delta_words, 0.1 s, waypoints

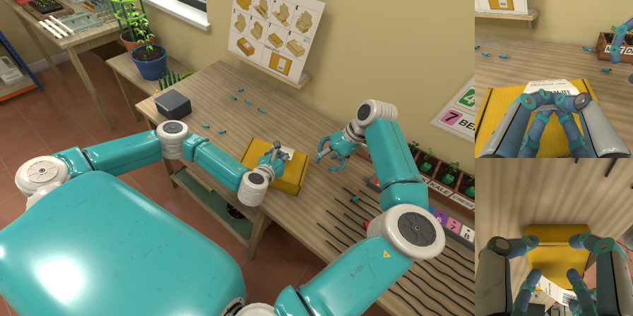R 303 583 455, -23 97 10, -91 -18 -38, 52, tips 0 -33 123, 33 0 123, 0 33 123, -32 0 123. L 156 587 470, 49 35 80, 73 -67 -15, 0, tips 0 5 122, 6 0 122, 0 -5 122, -6 0 122. Base. Camera 733, 2 79 61, 100 -3 0

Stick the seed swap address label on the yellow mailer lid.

R left 2 down 1 away 3 ccw 1 open 1t500499500i500500500m500500500r500500500 L right 3 down 6 away 4 tipaway 0t501474479i462500460m502537463r535500463 B500500500
